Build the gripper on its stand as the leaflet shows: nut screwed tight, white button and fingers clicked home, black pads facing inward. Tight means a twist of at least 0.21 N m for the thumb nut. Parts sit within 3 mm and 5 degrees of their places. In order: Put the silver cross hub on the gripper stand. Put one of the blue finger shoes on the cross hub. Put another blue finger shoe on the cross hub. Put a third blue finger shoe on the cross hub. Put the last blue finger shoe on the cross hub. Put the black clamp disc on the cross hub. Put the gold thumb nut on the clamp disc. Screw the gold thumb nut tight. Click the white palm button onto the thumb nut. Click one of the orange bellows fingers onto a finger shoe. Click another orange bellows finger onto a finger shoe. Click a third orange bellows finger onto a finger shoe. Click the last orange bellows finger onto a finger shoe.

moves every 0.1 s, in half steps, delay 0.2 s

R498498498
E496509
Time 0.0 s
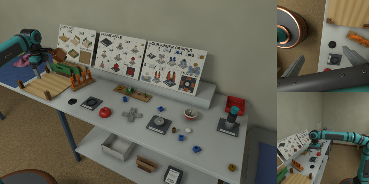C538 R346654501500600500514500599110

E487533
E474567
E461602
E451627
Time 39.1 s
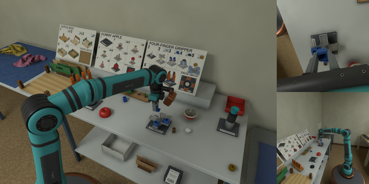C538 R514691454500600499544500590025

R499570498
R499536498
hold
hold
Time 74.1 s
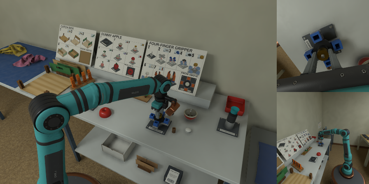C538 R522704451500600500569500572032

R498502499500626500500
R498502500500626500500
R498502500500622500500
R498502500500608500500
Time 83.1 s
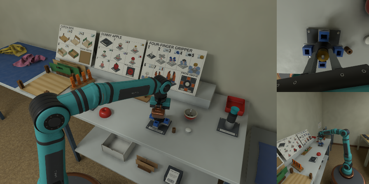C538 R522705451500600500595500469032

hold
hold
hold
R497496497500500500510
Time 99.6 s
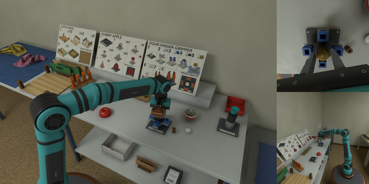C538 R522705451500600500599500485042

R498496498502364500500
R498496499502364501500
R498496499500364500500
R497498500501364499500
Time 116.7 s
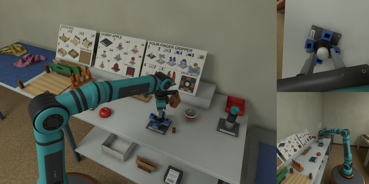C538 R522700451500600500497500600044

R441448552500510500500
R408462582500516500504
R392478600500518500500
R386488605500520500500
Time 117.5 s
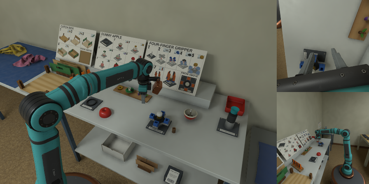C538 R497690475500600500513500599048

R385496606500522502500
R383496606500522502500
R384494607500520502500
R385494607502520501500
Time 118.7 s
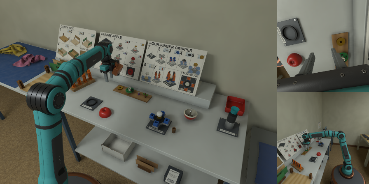C538 R437688532501600500548500587048

R386496608501520502500
R384496608500520500500
R386494605500522500500
R389496601501520502500
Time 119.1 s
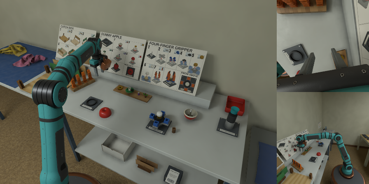C538 R417688551500600500559500581048

R396496594501518502500
R415496579501514502500
R436496558501512501500
R461496534
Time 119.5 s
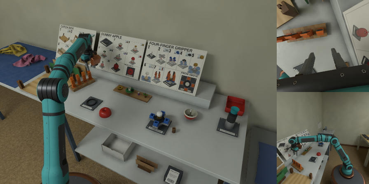C538 R398687569500600499568500573048

hold
R493496504
hold
hold
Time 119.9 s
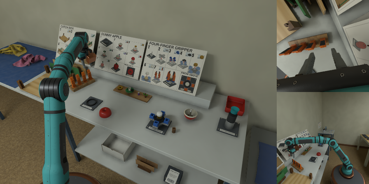C538 R392687575500600500571500570048

R499512501501502499485
R499524504
R497540506
R497548503
R497552500
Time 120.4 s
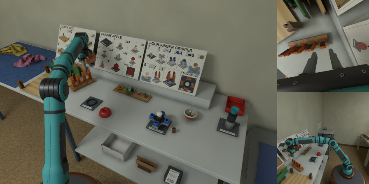C538 R392689575500600500572500570033

R499550499
R499540499
R499530499
R499516499
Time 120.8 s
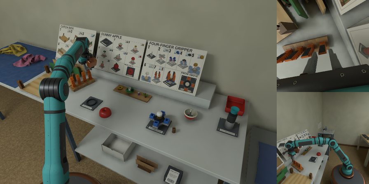C538 R391698576500600500572500570033

hold
hold
R500498497500502500467
hold
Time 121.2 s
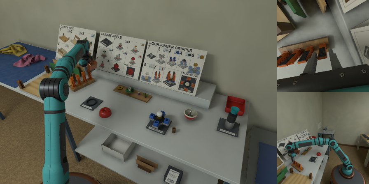C538 R391702576500600500572500570033

hold
hold
R499496499
R499490499
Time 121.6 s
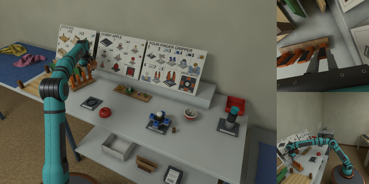C538 R391702576500600500572500569021

R499482499
R499470499
R499466499
R499468499
R499476499
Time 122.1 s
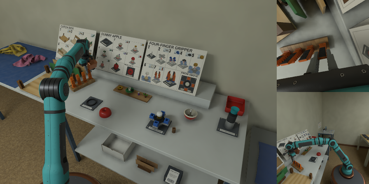C538 R391700576500600500572500569021

hold
hold
hold
R510474490500496500500
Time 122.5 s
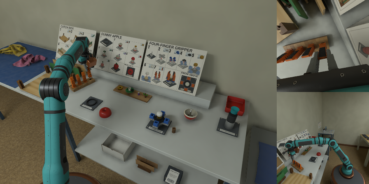C538 R391696576500600500572500569021

R522450480500490500500
R547422460500480500500
R571414438500472500500
R596430418500462500500
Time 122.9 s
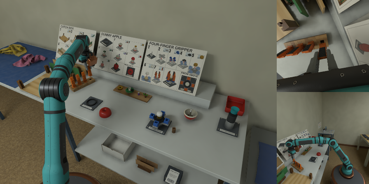C538 R393691574500600500570500572021

R610456404500458500500
R618482398500454500500
R620492395499452498500
R621494396499452498500
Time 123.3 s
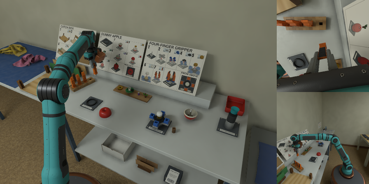C538 R410681560499600500552500586021

R620494396499452498500
R619496396499452498500
R620496396499452498500
R619496397500452498500
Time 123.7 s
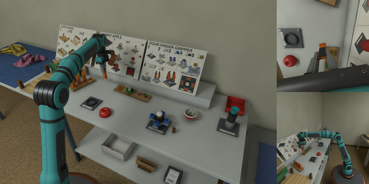C538 R432680542499600500524500597021

R619494397500452498500
R618494397500452498500
R619494396500452498500
R620496396500452498500
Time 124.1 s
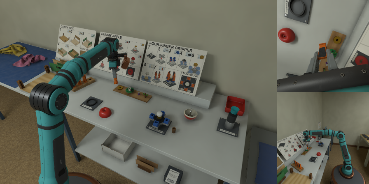C538 R453680524499600500495500600021

R620496396500452498500
R619496397500452498500
R619494397500452500500
R620494395498454499500
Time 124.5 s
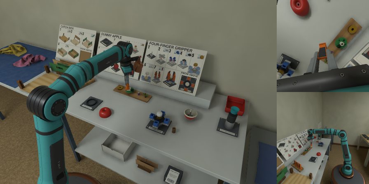C538 R475680506500600501466499594021

R620496397498454499500
R621496397499452497500
R619496397499452497500
R621494397500452497500
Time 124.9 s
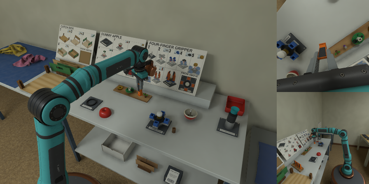C538 R496679488499600500441499580021

R618498397499452499500
R610510407499456499500
R593524421499464498500
R560536449499476498500
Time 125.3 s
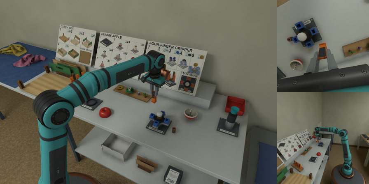C538 R517679470500600500420499559021

R528540473
R507530492
hold
hold
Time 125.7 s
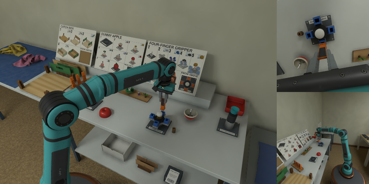C538 R528686462500600500412500548021

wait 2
R496500497
R495504496
R495506496
R496506497
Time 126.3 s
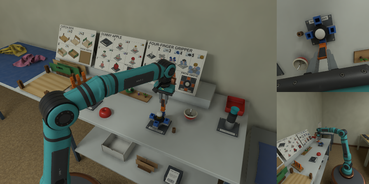C538 R528687461500600500412500548021

R497506499
R497506499
R499506498
R499506498
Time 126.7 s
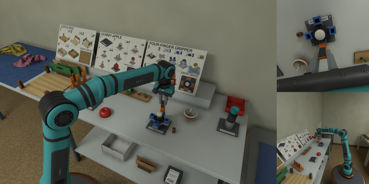C538 R528689461500600500412500548021

R499508498
R497508499
R497508499
R497508499
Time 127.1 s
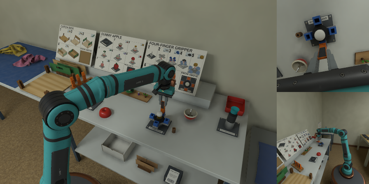C538 R528690461500600500412500548021

R499508498
R499510498
R499512498501498502500
R499516498
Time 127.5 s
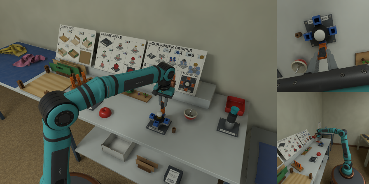C538 R527691461500600500412500548021

hold
R497518499500500500500
hold
R499498498
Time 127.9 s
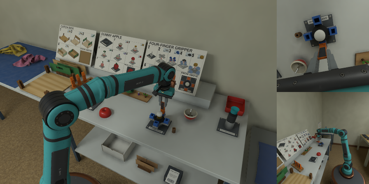C538 R528692461500600500412500547021

hold
hold
hold
hold
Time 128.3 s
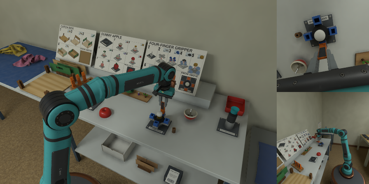C538 R528692461500600500412500547021

R497498499
hold
hold
R497496499
hold
R497494499
hold
hold
R499494498500500500510
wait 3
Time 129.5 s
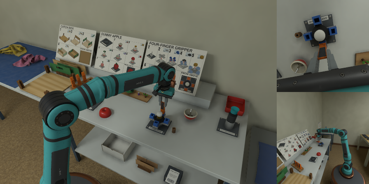C538 R528692461500600500412500547022

R497492499
R497470499
R494444501
R481410508500496500500
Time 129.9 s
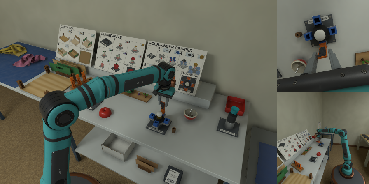C538 R528691461500600500412500547031

R459398522500492500517
R424424545500482500500
R392464566500476500500
R373498577500470500500
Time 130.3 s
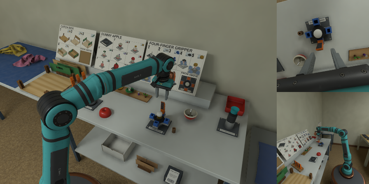C538 R524676464500600500411500545048

R369508580500470500500
R367510580503470501500
R366510581503470501500
R367510582502470501500
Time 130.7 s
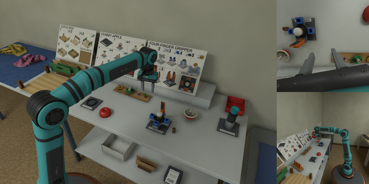C538 R503675477501600499404501528048

R366510581500470502500
R368510580500470502500
R367510581500468502500
R366510581502468500500
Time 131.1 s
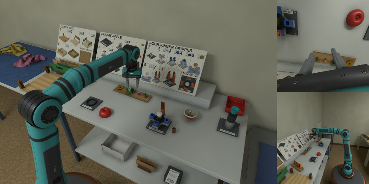C538 R480677491500600500401500510048

R367510582502470500500
R366510581502470500500
R368512582500470502500
R368512582500470502500
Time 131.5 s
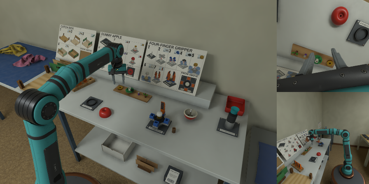C538 R457680506501600500400501491048

R368512580500470502500
R367510581502470502500
R366510581502470500500
R366512583502470501500
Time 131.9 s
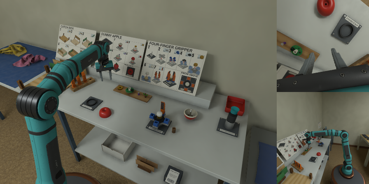C538 R434682520500600499404500473048

R366512584502468501500
R367510582501468503500
R367510582501470503500
R367512581501470503500
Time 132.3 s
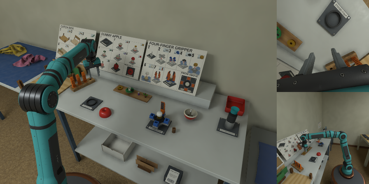C538 R411684535501600500410501455048

R369512581500470500500
R377512575500472500500
R392510568500476500500
R417506549502482501500
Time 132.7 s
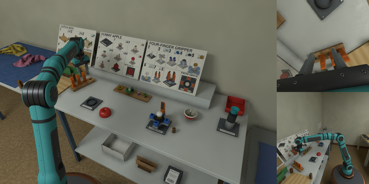C538 R388686549500600500420500440048

R445502534502486501500
R470500516
hold
R497498500
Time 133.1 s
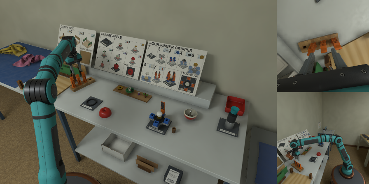C538 R374687558500600500428500431048

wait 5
R501498499
hold
hold
R500498497
hold
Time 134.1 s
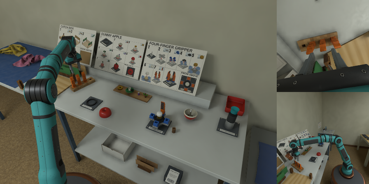C538 R373688559500600500428500431048

R500498497500500500485
R500504497
R499516499
R497532497
R497544497
R500548497
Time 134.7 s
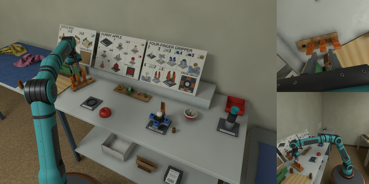C538 R373689559500600500428500431033

R500548497
R500544497
R499534499
R499520499
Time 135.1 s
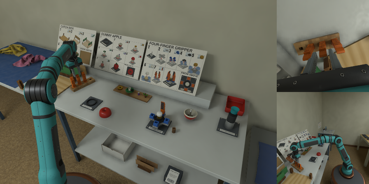C538 R373697558500600500428500431033

hold
hold
R500498497500500500467
hold
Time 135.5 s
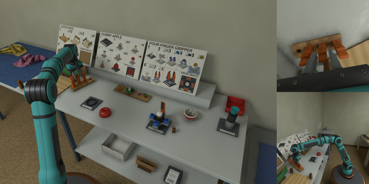C538 R373702558500600500428500431033

hold
hold
hold
R500494500
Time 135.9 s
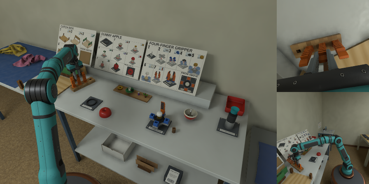C538 R373702558500600500428500431021

R500486500
R500476500
R500466497
R500466497
R500472497
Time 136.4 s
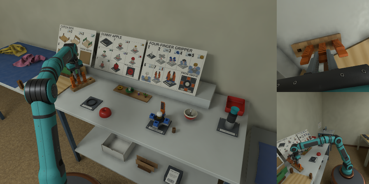C538 R373700559500600500428500431021

R499484499
R499490499
hold
hold
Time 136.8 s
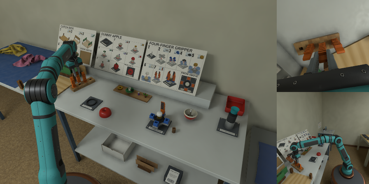C538 R373696558500600500428500431021

hold
R510476490500502500500
R521452478500506500500
R546424458500512500500
R569414441500518500500
